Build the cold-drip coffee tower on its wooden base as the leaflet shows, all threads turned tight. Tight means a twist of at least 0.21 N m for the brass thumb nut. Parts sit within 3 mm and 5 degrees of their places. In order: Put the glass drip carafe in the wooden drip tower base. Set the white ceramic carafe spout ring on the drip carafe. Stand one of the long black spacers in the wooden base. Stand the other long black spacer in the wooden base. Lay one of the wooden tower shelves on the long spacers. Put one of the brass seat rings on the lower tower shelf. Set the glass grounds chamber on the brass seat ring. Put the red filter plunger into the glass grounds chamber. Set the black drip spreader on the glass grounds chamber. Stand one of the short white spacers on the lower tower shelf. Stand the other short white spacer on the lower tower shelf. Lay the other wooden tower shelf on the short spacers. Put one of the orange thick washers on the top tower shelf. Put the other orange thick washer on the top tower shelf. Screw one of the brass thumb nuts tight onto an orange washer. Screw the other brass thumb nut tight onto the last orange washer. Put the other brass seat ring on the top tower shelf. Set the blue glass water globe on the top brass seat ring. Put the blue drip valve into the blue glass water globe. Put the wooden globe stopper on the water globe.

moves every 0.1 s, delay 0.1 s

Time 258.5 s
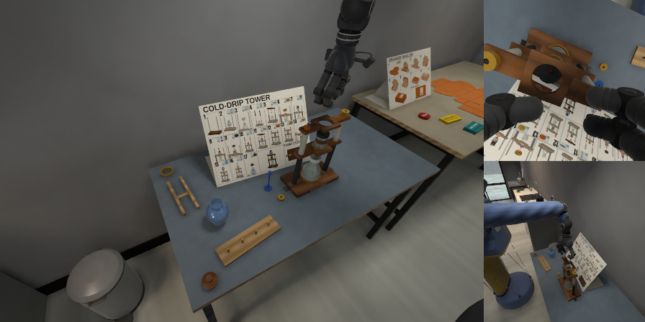C543 R572592413501600500439500421038t500468659i515529660m485530660e640484331 E490543

R470517478500474500500
R470518478500474500500e493501508
R470520479500473501500e495508511
R472522480499472501500e499519515
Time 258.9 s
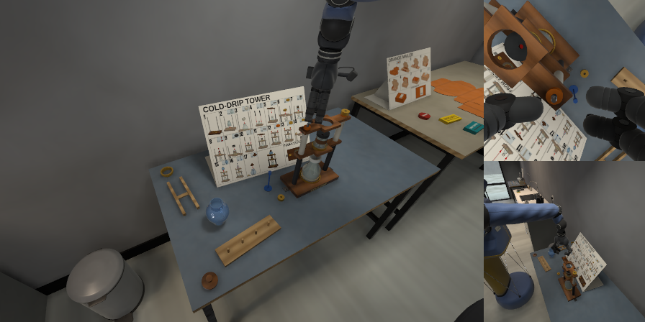C543 R559601404501600501476501403038t500468659i515529660m485530660e637484334 E490543

R476524482499472501500e499519514
R480523486500474501500
R482523487500479501500e497514512
R484524488500485500500e501525515
